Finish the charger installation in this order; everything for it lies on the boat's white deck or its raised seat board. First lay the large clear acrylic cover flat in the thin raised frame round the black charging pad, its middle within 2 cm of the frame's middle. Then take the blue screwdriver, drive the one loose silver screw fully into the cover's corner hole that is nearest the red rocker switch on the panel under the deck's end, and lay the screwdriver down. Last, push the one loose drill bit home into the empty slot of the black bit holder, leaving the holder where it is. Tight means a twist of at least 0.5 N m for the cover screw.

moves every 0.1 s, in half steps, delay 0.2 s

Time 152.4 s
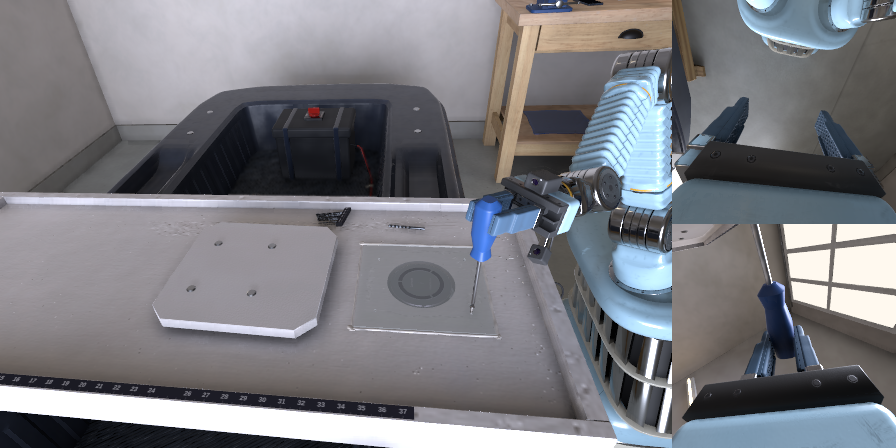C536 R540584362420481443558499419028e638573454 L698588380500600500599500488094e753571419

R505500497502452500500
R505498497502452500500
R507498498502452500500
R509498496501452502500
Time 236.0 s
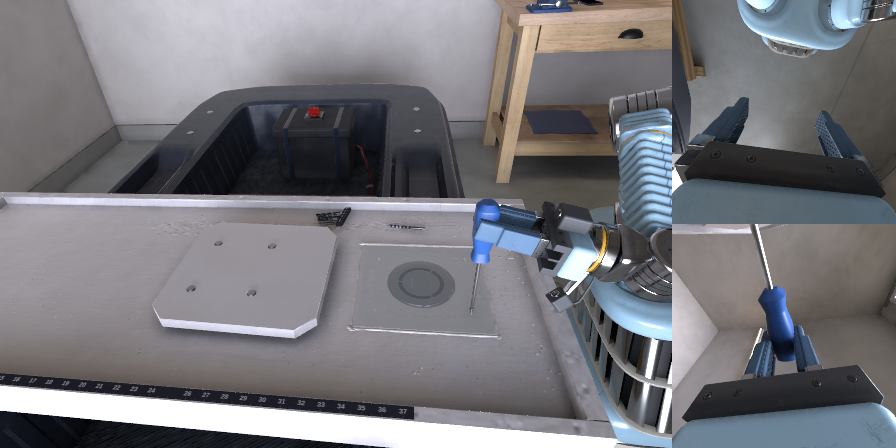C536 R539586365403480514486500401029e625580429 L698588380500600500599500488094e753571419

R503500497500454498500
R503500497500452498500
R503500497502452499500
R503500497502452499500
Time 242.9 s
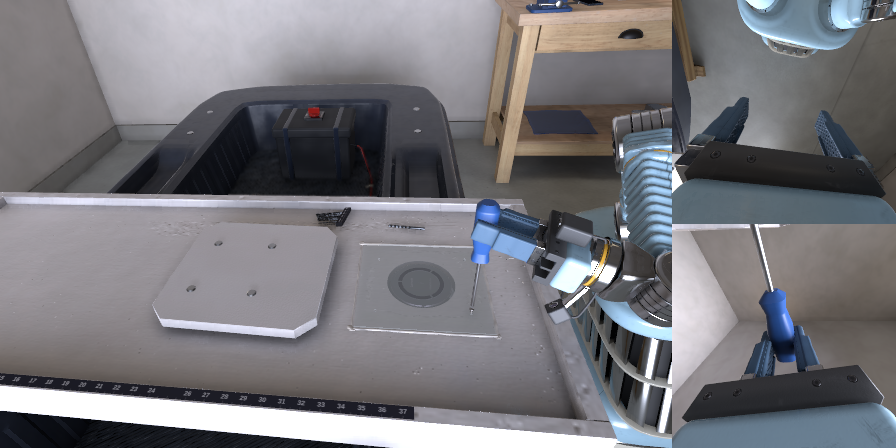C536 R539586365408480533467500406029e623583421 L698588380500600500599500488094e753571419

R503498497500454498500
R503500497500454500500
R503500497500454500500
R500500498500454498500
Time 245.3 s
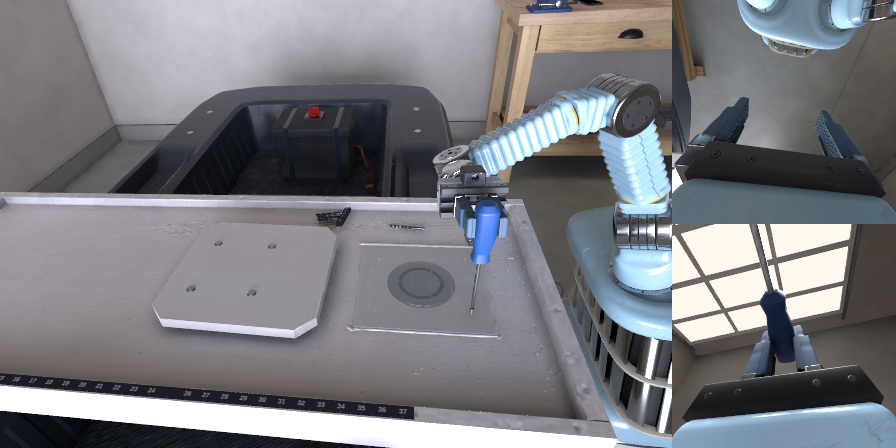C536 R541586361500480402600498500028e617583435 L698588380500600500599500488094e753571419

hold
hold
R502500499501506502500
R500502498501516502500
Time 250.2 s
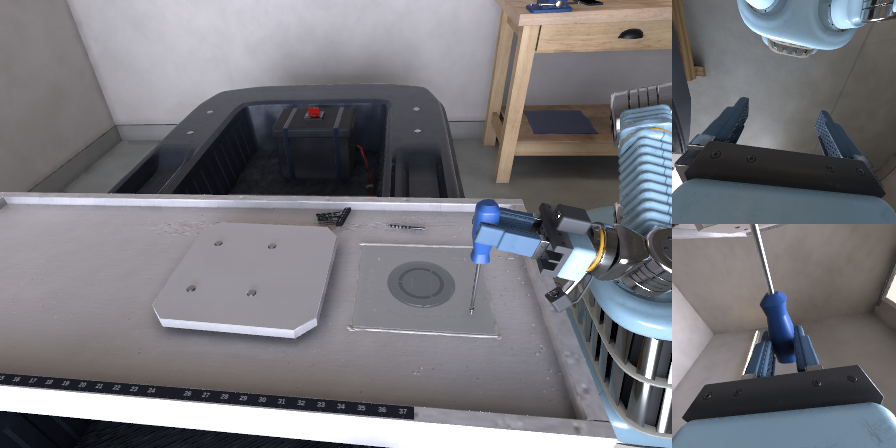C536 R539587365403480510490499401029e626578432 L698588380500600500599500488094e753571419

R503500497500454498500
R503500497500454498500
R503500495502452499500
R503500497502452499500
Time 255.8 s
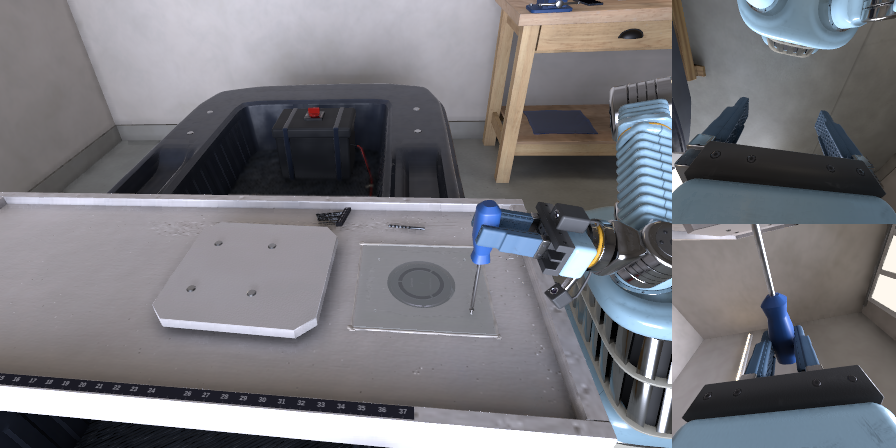C536 R539587365403480517483501401029e625580427 L698588380500600500599500488094e753571419

R504508507500548500500
R504508507500542500500
R505508505500536500500
R503508505500526498500
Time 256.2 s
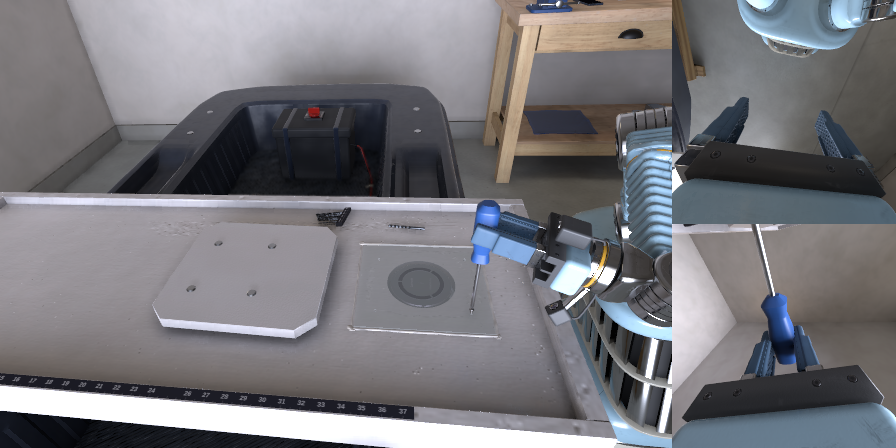C536 R539588365412480544455501411029e622587412 L698588380500600500599500488094e753571419

hold
hold
hold
R500506502500496498500
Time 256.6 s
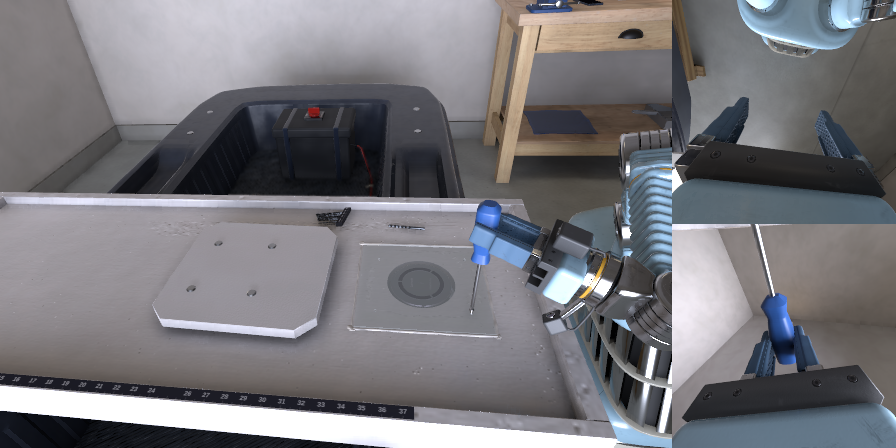C536 R539588366417480552446500416029e622591407 L698588380500600500599500488094e753571419

R500504502500486498500
R498502500499472498500
R498500500499462498500
R500500500500458498500
R500500498500456498500
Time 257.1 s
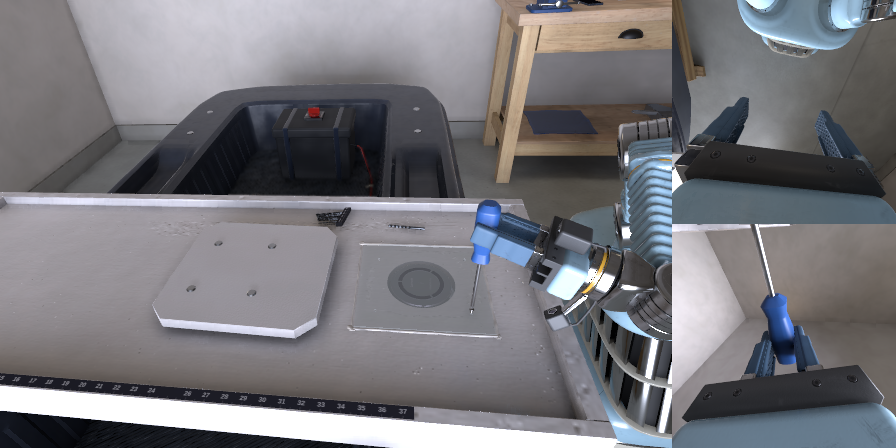C536 R539588365410480540459500409029e623585416 L698588380500600500599500488094e753571419

R500500498500456498500
R500500498500454498500
R500500498500454498500
R501500496500454498500
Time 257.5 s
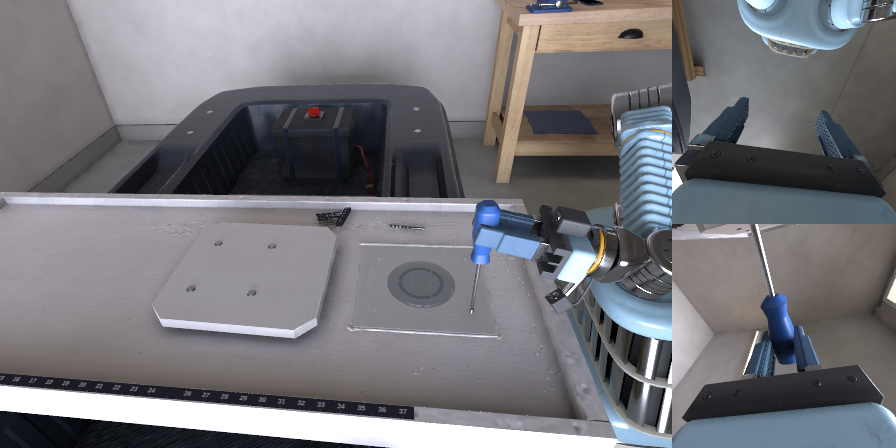C536 R539588364403480511489500401029e626578432 L698588380500600500599500488094e753571419

R503500497502454499500
R503500497502452499500
R502500499502452499500
R503500497500452498500
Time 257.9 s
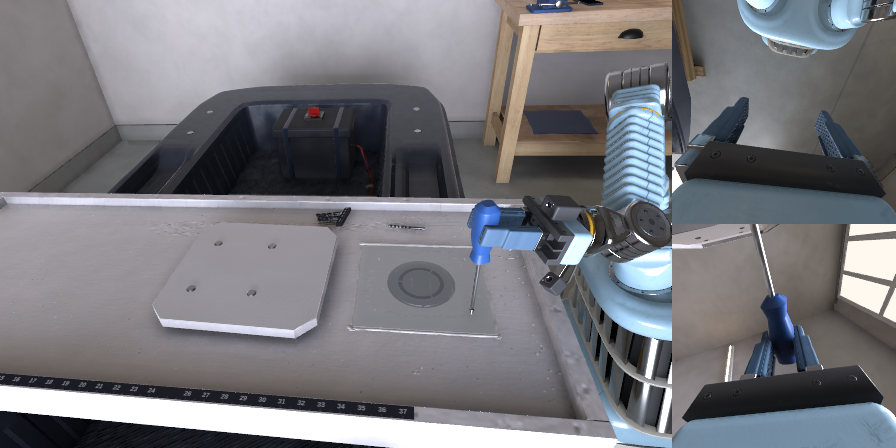C536 R539588363404480480521500402029e630575445 L698588380500600500599500488094e753571419

R505500497502454499500
R505500497502454499500
R504500499502454500500
R504500499500454500500
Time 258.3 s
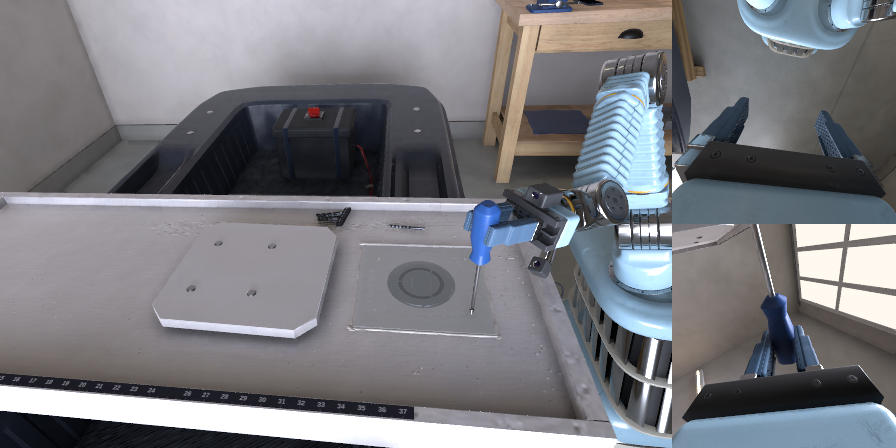C536 R539588362416481450551500414029e633574455 L698588380500600500599500488094e753571419

R504500499502454499500
R504500499502454499500
R506500500502454500500
R506500500502454500500
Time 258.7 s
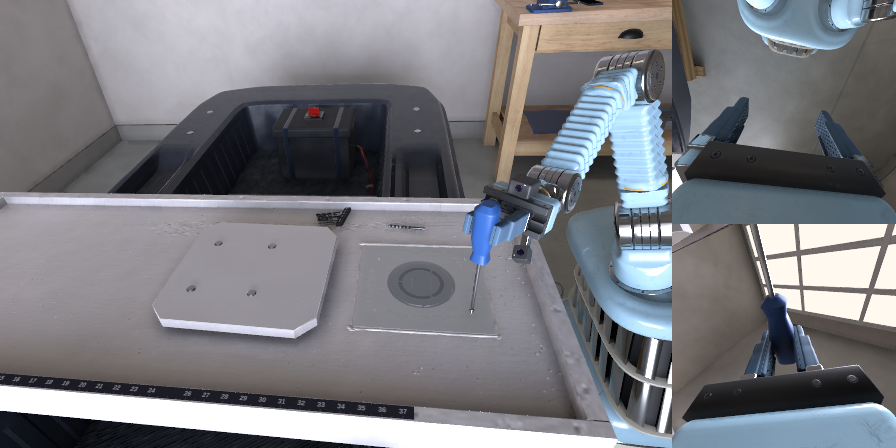C536 R539588362436481426576500434029e632575458 L698588380500600500599500488094e753571419

R507500498502452500500
R507500498502452500500
R508500500501452502500
R508500500501454502500
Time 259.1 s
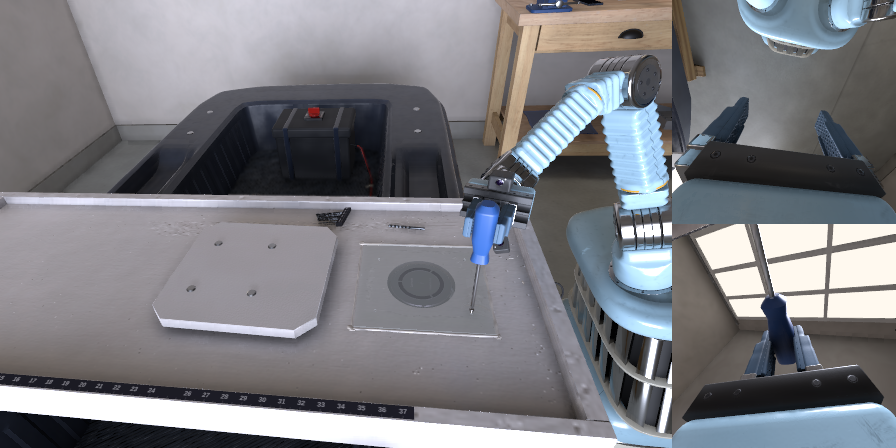C536 R540588361462481409592499462029e628576452 L698588380500600500599500488094e753571419

R508500500502452500500
R506498500502454500500
R506498501500460502500
R506498501500468502500
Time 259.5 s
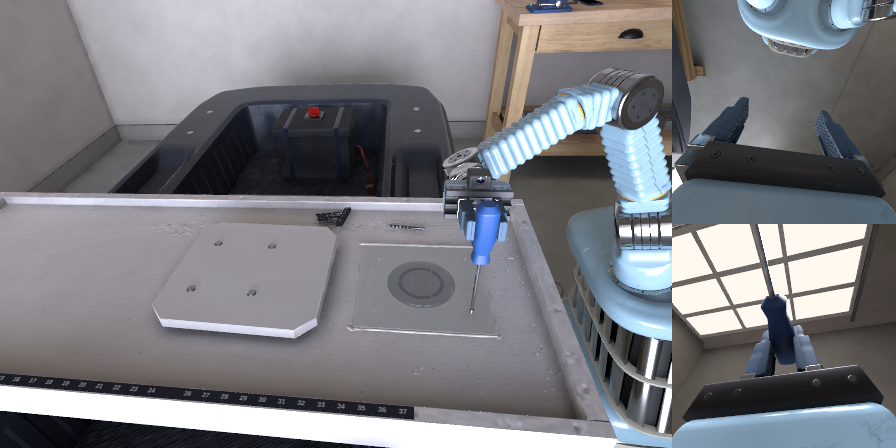C536 R541588361493481402600499493029e620581437 L698588380500600500599500488094e753571419

R504498501500482502500
hold
hold
hold
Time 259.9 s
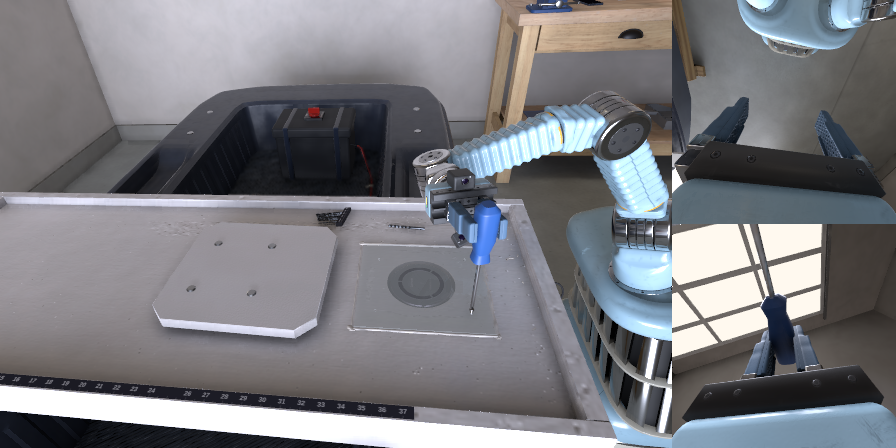C536 R542588361510481402599499511028e614586431 L698588380500600500599500488094e753571419

R502502500500508502500
R500504500501518502500
R498506500502528500500
R496508501504536501500
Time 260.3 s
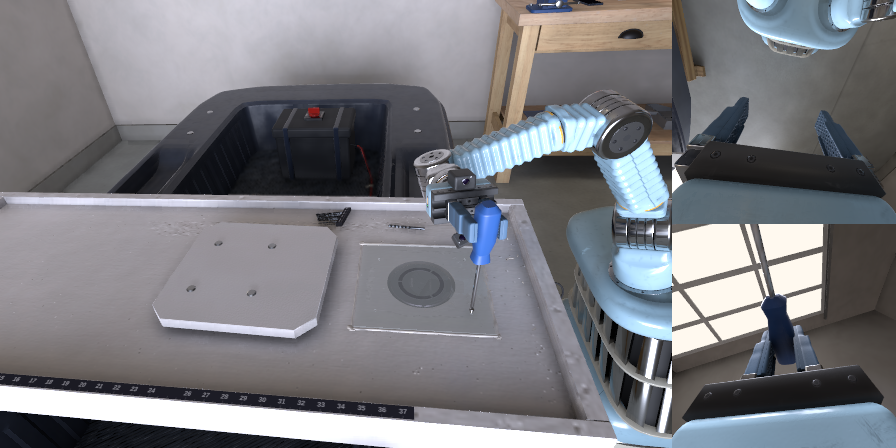C536 R542588361505481402600500505029e616584433 L698588380500600500599500488094e753571419

R495510503504542499500
R495510505504546499500
R493510504504546499500
R493510504504546499500
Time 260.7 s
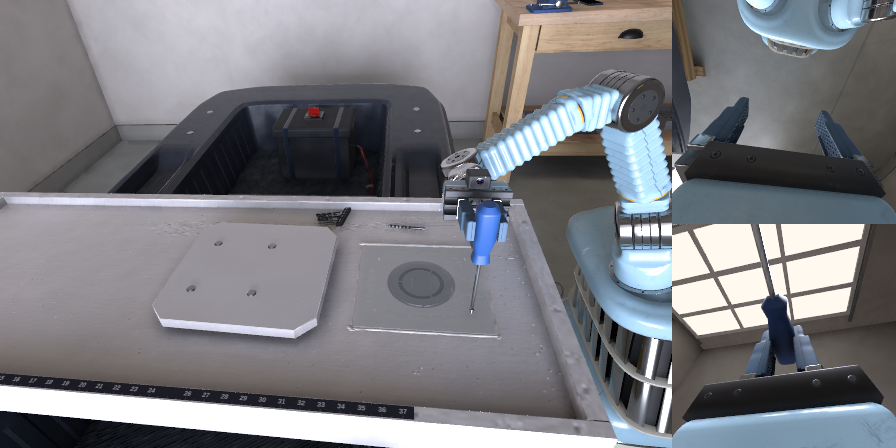C536 R541588361479480404598500478029e625578445 L698588380500600500599500488094e753571419

R495510505504546499500
R494510507504546499500
R494512507505546497500
R495512505505544497500
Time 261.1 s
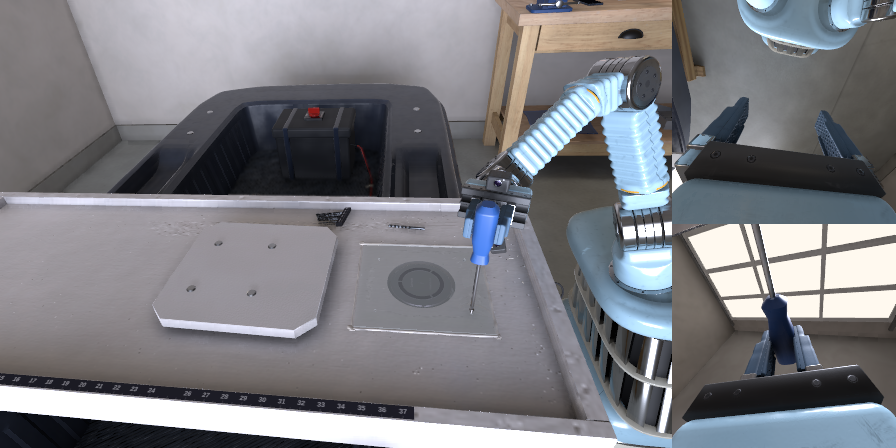C536 R540588361451480415587500450029e630576457 L698588380500600500599500488094e753571419

R497512505505544497500
R497512505503544497500
R496512507503546497500
R494512507503546497500
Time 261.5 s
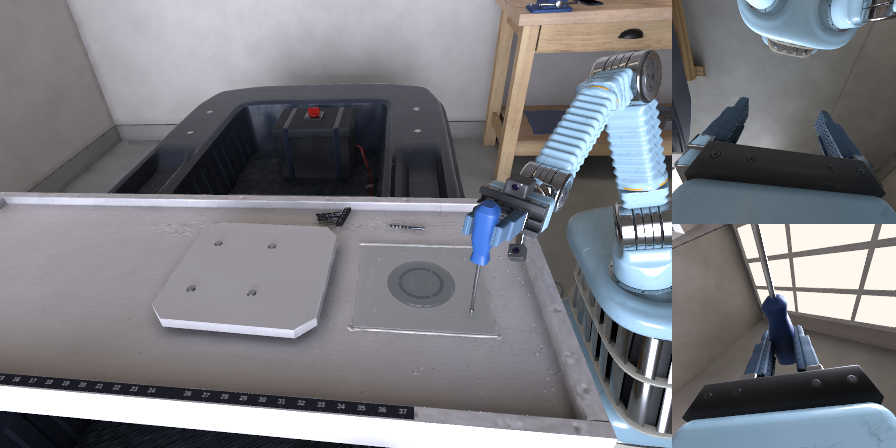C536 R539588362429480432569501428029e632575458 L698588380500600500599500488094e753571419

R494510507503546497500
R496510507500548498500
R496510509500548498500
R496510507500546498500
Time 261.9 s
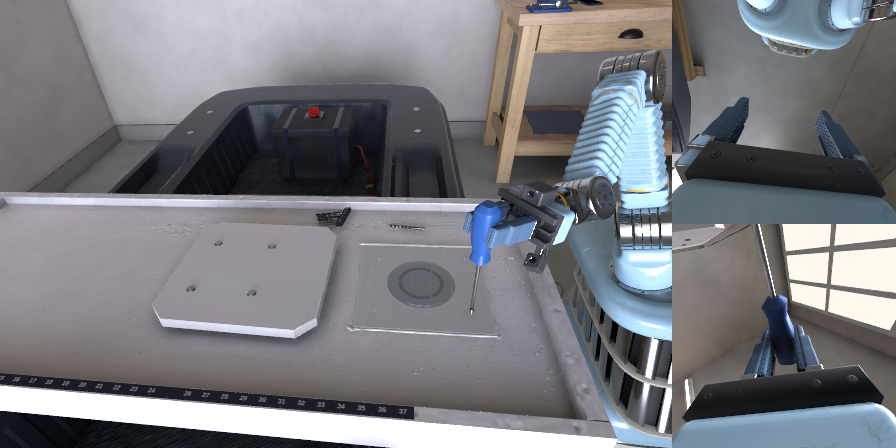C536 R539588362412481456545501411029e632575452 L698588380500600500599500488094e753571419

R498508508500546498500
R498508508500546500500
R500508508500548500500
R500508508500548498500
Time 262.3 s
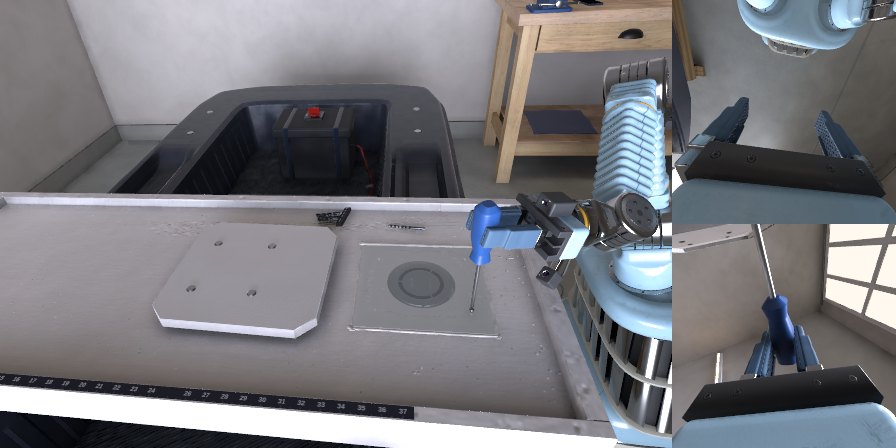C536 R539588363403481484516501401029e629576442 L698588380500600500599500488094e753571419

R500508508500548498500
R502508509500546500500
R502508509500546500500
R502506507500546500500
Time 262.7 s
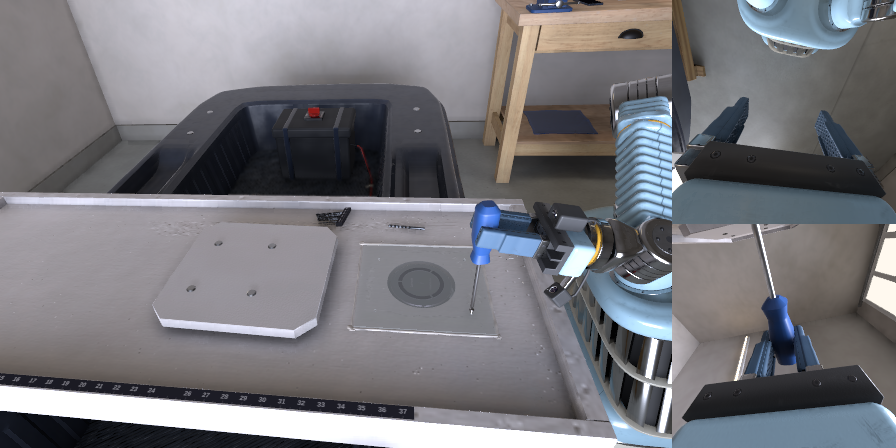C536 R539588365403481513486501401029e626579428 L698588380500600500599500488094e753571419

R502506507500546498500
R504506507500546500500
R504506507500540500500
R505508505500532500500
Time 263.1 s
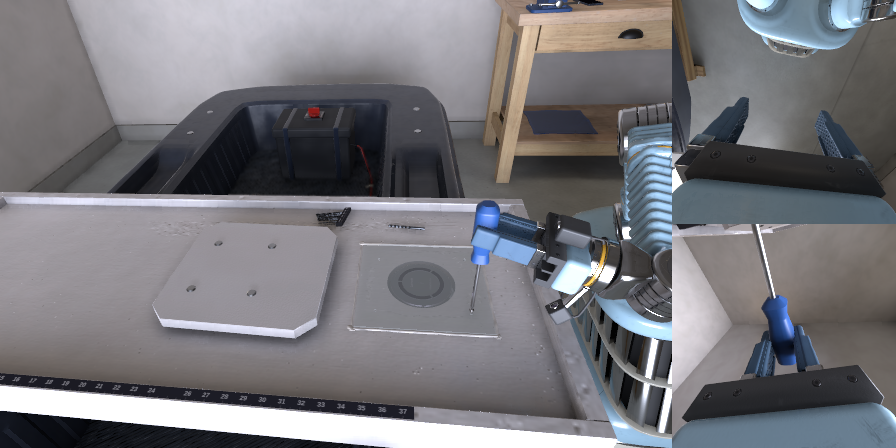C536 R539588365411481541458501409029e623586413 L698588380500600500599500488094e753571419

R503508505500520498500
hold
hold
R500504502500494498500
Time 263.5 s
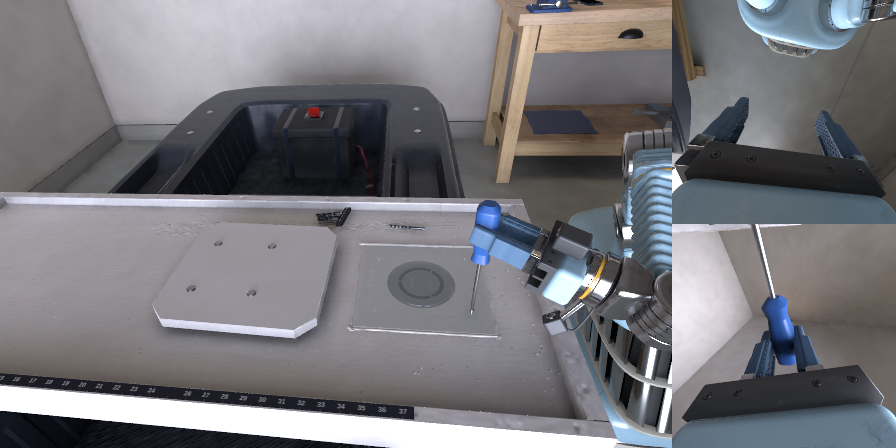C536 R539588366417480553446500416029e622591406 L698588380500600500599500488094e753571419

R500502500500484498500
R500500500499472498500
R500498500499464498500
R500498500500458498500
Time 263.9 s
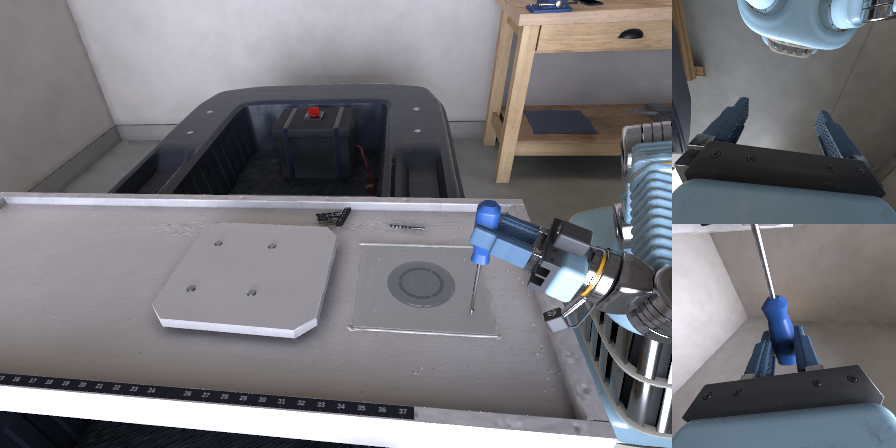C536 R539588365412480543456500410029e623587412 L698588380500600500599500488094e753571419

R500498498500456500500
R501498496500454500500
R501498496500454498500
R501498496500454498500
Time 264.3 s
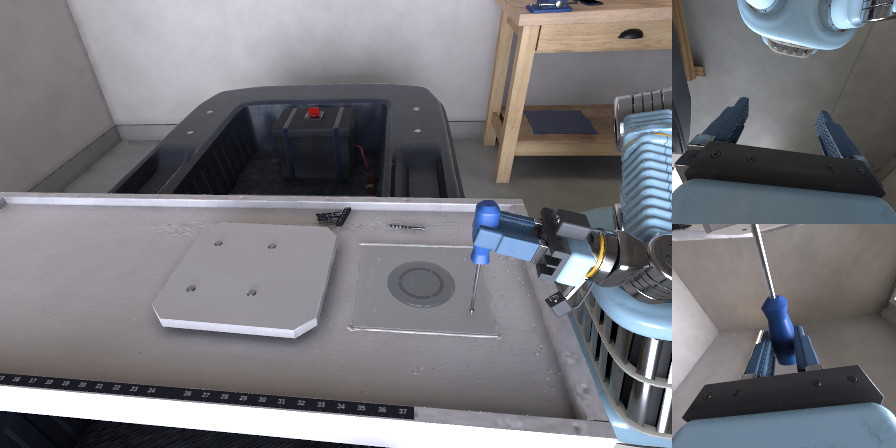C536 R539588365403480514485500401029e626580428 L698588380500600500599500488094e753571419

R500498498500454498500
R502498499500454498500
R502498499500454500500
R503500497502456500500
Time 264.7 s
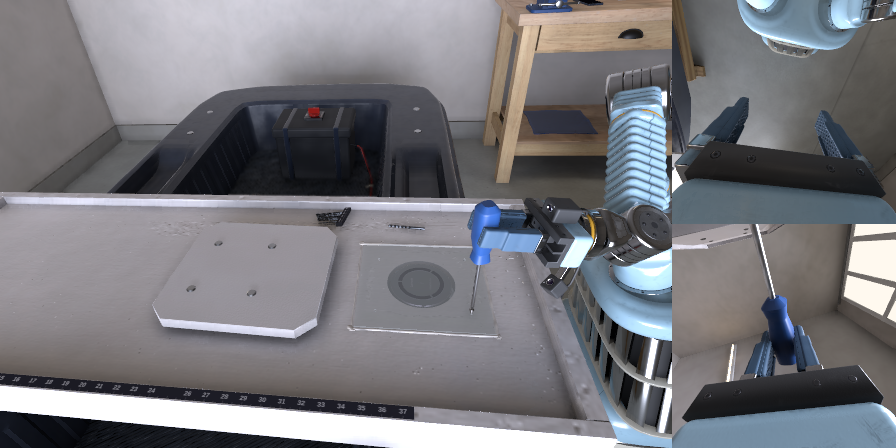C536 R539588364403481482518499402029e629576443 L698588380500600500599500488094e753571419

R503500497502456499500
R503500497502454499500
R503500497502452499500
R503500497502452500500
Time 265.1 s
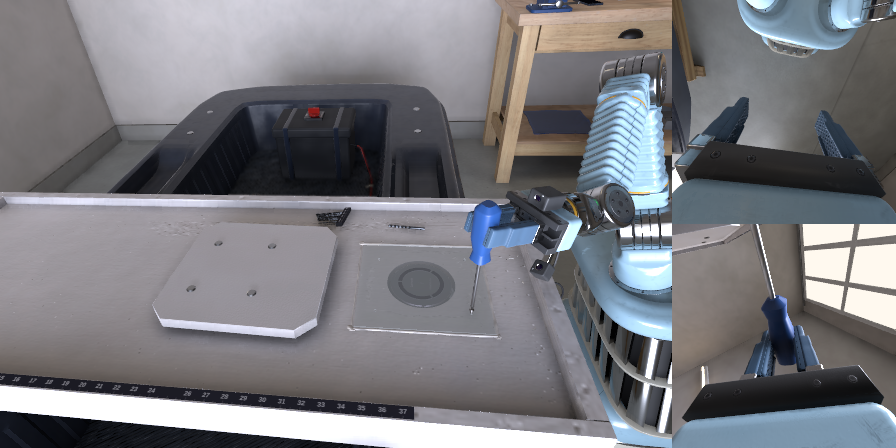C536 R539588363413481454547499412029e632575453 L698588380500600500599500488094e753571419

R505498497502454500500
R505498497502454500500
R504498499502452500500
R506498500502452500500
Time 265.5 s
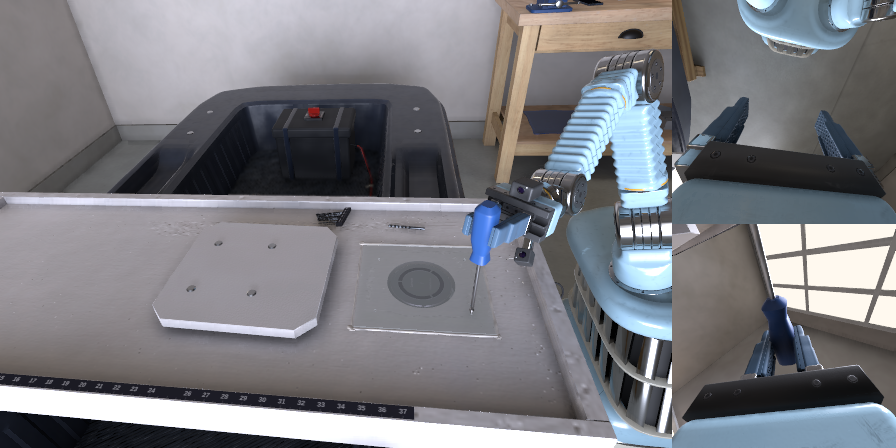C536 R539588362432481429573499431028e632575458 L698588380500600500599500488094e753571419

R507498498502454500500
R507498496502454500500
R509498496501452502500
R509498498501452502500
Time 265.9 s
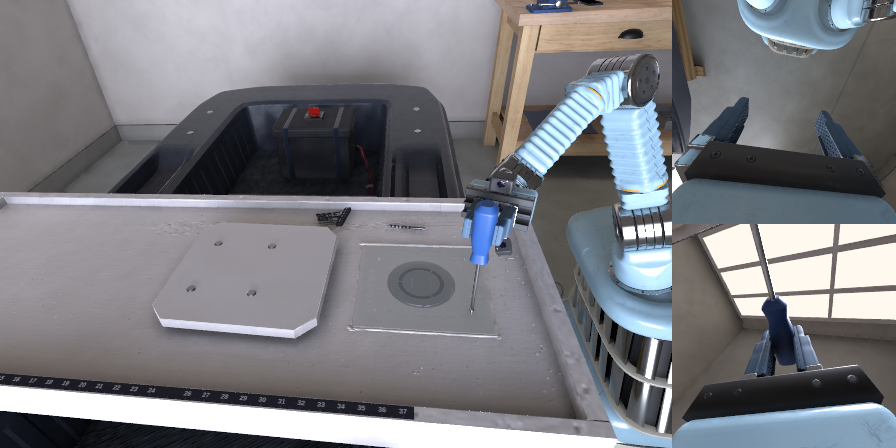C536 R540588361458481411590499457028e629576455 L698588380500600500599500488094e753571419

R509498498501452502500
R509498498501452502500
R509496498501452502500
R509496498500460502500
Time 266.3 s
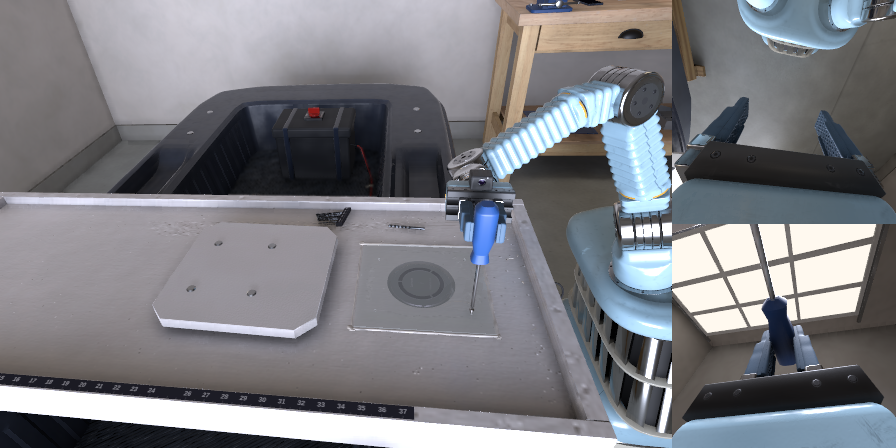C536 R541588361488481402599499488028e622579440 L698588380500600500599500488094e753571419

R506496500499468504500
R506496500499480504500
hold
hold
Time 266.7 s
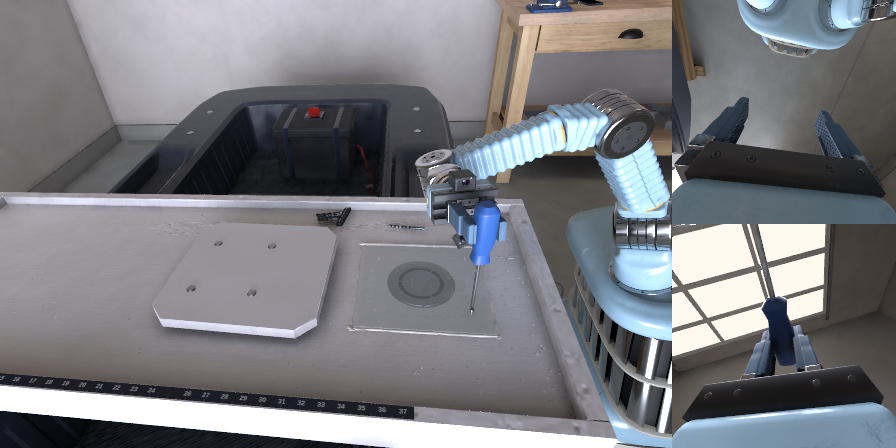C536 R542588361510482402599498511028e614586430 L698588380500600500599500488094e754571419

hold
hold
R502500500500508502500
R500504500500518502500
R498506500501530502500
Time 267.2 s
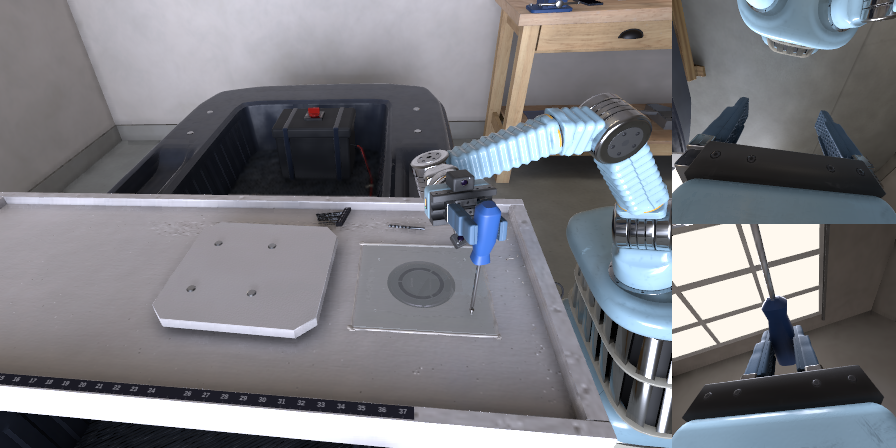C536 R542588361511482402599499511028e615586430 L698588380500600500599500488094e753571419

R496508501504538501500
R495510503504544499500
R493510502502544499500
R493510502504544499500
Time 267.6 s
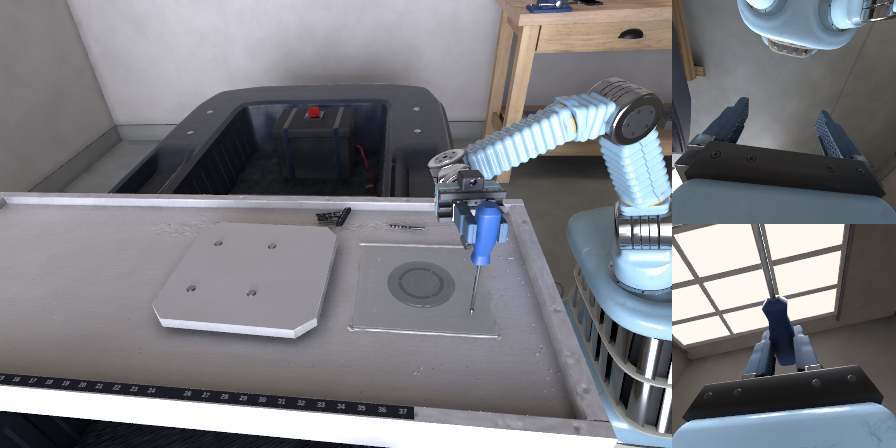C536 R541588361490481402599500490028e623579441 L698588380500600500599500488094e753571419

R493510504504546499500
R494510507504546499500
R494510507504546499500
R495510505505546497500
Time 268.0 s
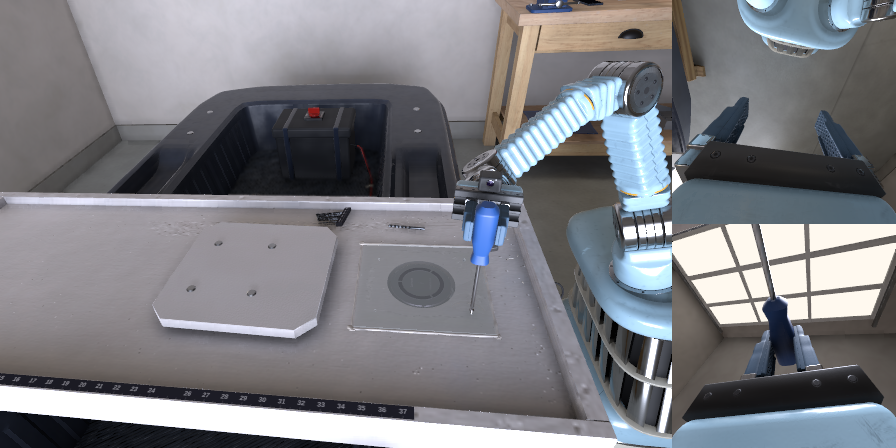C536 R540588361461481410592500461029e629576455 L698588380500600500599500488094e753571419

R497510505505546497500
R497510505502544499500
R497510505502544499500
R495510505503546497500
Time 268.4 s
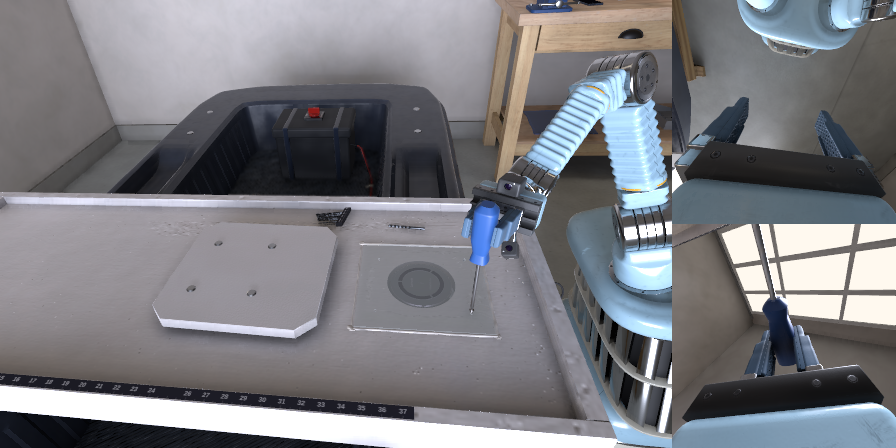C536 R539589362437481425576500435029e632575459 L698588380500600500599500488094e753571419

R494510507503546497500
R496510507500546498500
R496510507500546498500
R496510507500548498500
